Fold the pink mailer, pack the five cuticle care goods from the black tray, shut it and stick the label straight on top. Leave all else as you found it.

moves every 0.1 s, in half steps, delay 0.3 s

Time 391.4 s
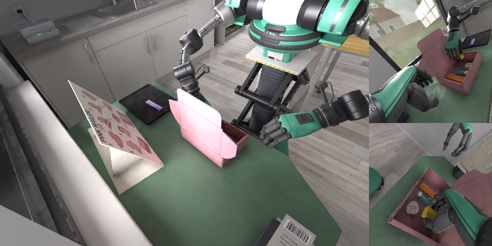C545 R502642387488599504566511425023t514527624i521565625m504565625r488564622l473562609e497597484 L554622348462592510592537510040t515481624i521426626m504426625r487425621l472424609e674567367

R497528500e501504501
hold
R499500501t500516496m501496499
hold
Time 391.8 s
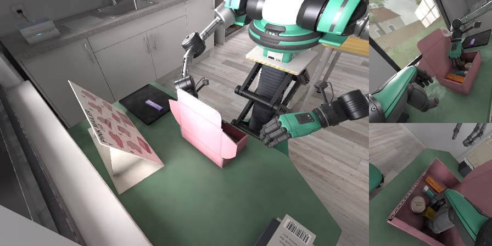C545 R501652386488599504566511425023t514527624i521565625m504565625r488564622l473562609e499600484 L554622348462592510592537510040t515481624i521426626m504426625r487425621l472424609e674567367

R500500500t500512497i500493498m500497499r500498499
Rt500504499i500498499m500499499r500499500
R500498500t500499500i500501500m499500500r500501500l500501500
Rt500499500i500501500m500501500l500502500
R500490500t500499500i500502500m500502500r500502500l500503500
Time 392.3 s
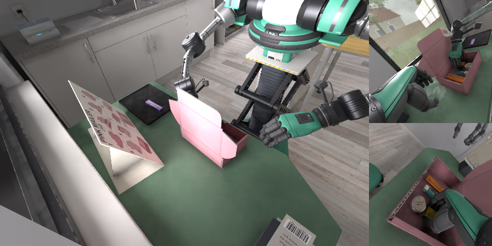C545 R501653386488599503566511425023t514527624i521565625m504565625r488564622l473562609e499600484 L554622348462592510592537510040t515481624i521426626m504426625r487425621l472424609e674567367

R500452500t500498500i500503500m500503500r500503500l500503500
R499412501500502500500t500495500i500506500m500507500r500507500l500507500
R496390507499506499500r500508500l500511500
R492394520499510499500
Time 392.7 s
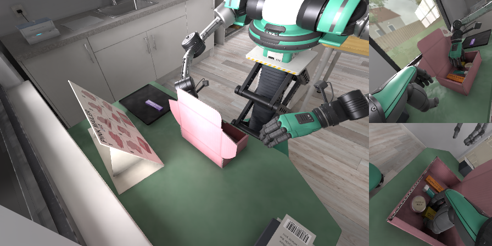C545 R501652386488599503566511425027t515525624i521567625m504567625r488566622l473564609e498600484 L554622348462592510592537510040t515481624i521426626m504426625r487425621l472424609e674567367

R482422543500522500500
R471452560499532501500i500501500
R464480573497538500500e476492590
R466490575497540500500
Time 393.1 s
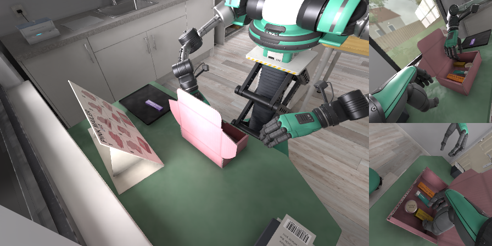C545 R501633388488599503563510423038t514520624i521573625m504574625r488574622l473575609e494594486 L554622348462592510592537510040t515481624i521426626m504426625r487425621l472424609e674567367

R466498575499540499500
R465498572499540499500
R460500569497538500500
R457502564497538500500
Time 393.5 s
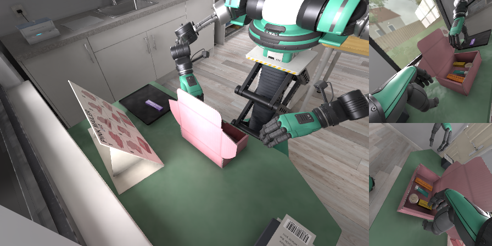C545 R494626404488599504539508408039t514520624i521574625m504574625r488575622l473576609e490592507 L554622348462592510592537510040t515481624i521426626m504426625r487425621l472424609e674567367

R449508557497538500500
R444512548497540500500
R436518539497540500500
R433520533499540499500
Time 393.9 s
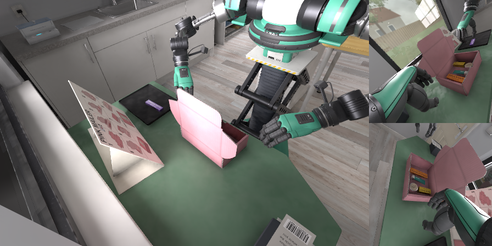C545 R486627416490599505515506401039t514520624i521574625m504574625r488575622l473576609e490590520 L554622348462592510592537510040t515481624i521426626m504426625r487425621l472424609e674567367

R429522532499538501500
R427524531499538501500
R427524531497540500500
R429522529497540500500
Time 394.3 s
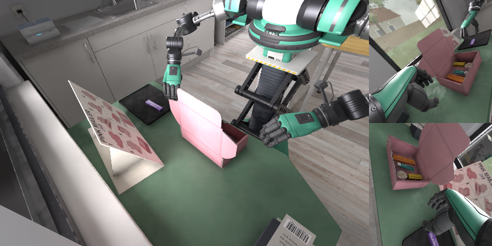C545 R474630425492600505487504401039t514520624i521574625m504574625r488575622l473576609e491588530 L554622348462592510592537510040t515481624i521426626m504426625r487425621l472424609e674567367

R429522529496540502500
R429524529497538503500
R427524531497538503500e500498503
R433522528499536501500
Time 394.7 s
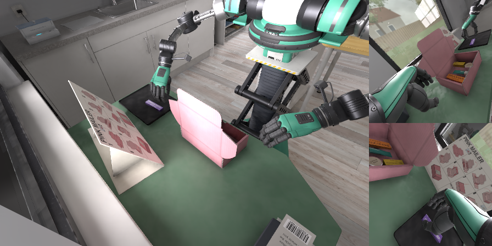C545 R459635431494600505460502408039t514520624i521574625m504574625r488575622l473576609e493588533 L554622348462592510592537510040t515481624i521426626m504426625r487425621l472424609e674567367

R457514520499524501500
hold
hold
R501498499500500500500
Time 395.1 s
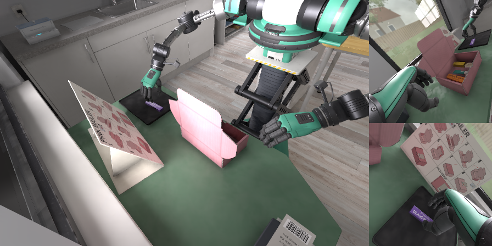C545 R444640437495600505435501424039t514520624i521574625m504574625r488575622l473576609e493589533 L554622348462592510592537510040t515481624i521426626m504426625r487425621l472424609e674567367

hold
hold
R499528501
R500554503
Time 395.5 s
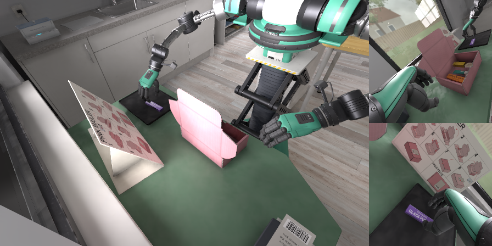C545 R443640438495600505434500425039t514520624i521574625m504574625r488575622l473576609e493589533 L554622348462592510592537510040t515481624i521426626m504426625r487425621l472424609e674567367

R502560504
R501542501
R500530500
R500526500
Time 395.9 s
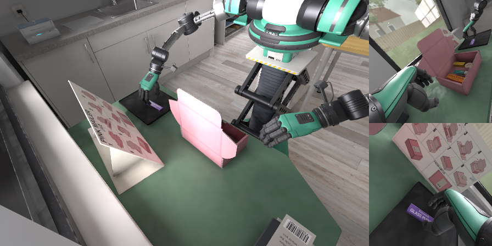C545 R443646438495600505434500425039t514520624i521574625m504574625r488575622l473576609e493590533 L554622348462592510592537510040t515481624i521426626m504426625r487425621l472424609e674567367

R500516500
hold
hold
Rt501503500i500498500m500497500r500496500l500497500
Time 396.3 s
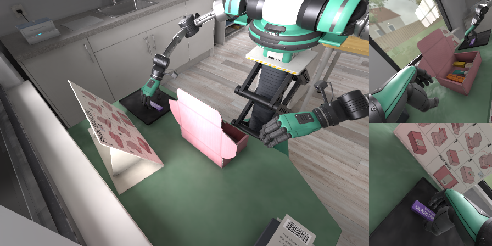C545 R443653438495600505434500425039t514520624i521574625m504574625r488575622l473576609e494593532 L554622348462592510592537510040t515481624i521426626m504426625r487425621l472424609e674567367

Rt501508500i500492500m500491500r500491500l500492500
Rt500512500i500488500m500488500r500487500l500488500
Rt500510500i500488500m500495500r500494499l500490500
Rt500498500i500493500r500495499l500495500
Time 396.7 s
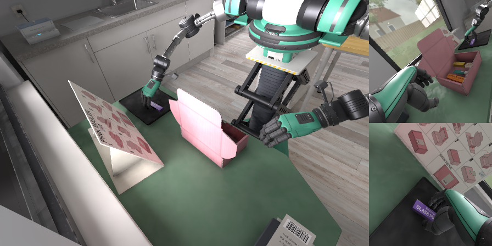C545 R443654438495600505434500425036t515521624i521573625m504572625r488572622l473574609e494593532 L555622348462592510592537510040t515481624i521426626m504426625r487425621l472424609e674567367

Rt500503499i500498499m500497499r500498499l500496500
Rt501510497i500495498m500495499r500499500
Rt501518495i500492497m500495498r500499500
R501500501t501519495i500491497m500495498
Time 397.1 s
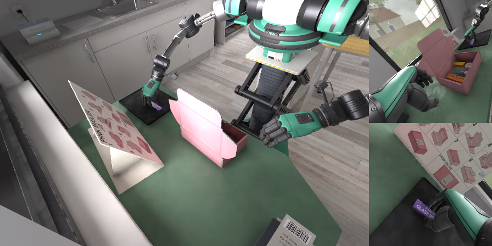C545 R443653438495600504434500425024t515526625i521565626m504565626r487563622l473563609e494593532 L555622348462592510592537510040t515481624i521426626m504426625r487425621l472424609e674567367

R501486501m501494498r500498499
R500466500t501517495r500497499
R499436499i499490497
R500422500r501498500
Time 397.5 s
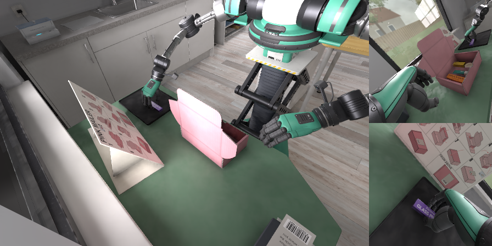C545 R443654438495600505434500425021t516529624i521565625m504564625r487564622l473561609e494593532 L554622348462592510592537510040t515481624i521426626m504426625r487425621l472424609e674567367

R500442500
R500476500
hold
hold
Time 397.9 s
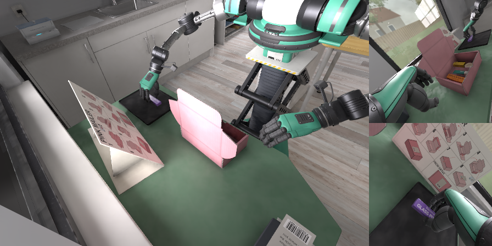C545 R443641438495600505434500425021t516529624i521565625m504564626r488563622l473561609e493590534 L554622348462592510592537510040t515481624i521426626m504426625r487425621l472424609e674567367

hold
hold
R504462498t499516495r500497499
R513430495500496500500
R541426483500484500500
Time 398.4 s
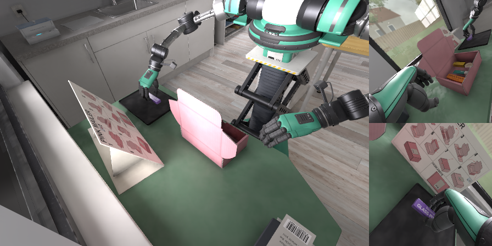C545 R443640438495600505434500425021t516529624i521565625m504564626r488563622l473561609e493589534 L554622348462592510592537510040t515481624i521426626m504426625r487425621l472424609e674567367

R571454471500470500500
R589478463500462500500e497492500
R594488462500462500500
R595494460500462497500
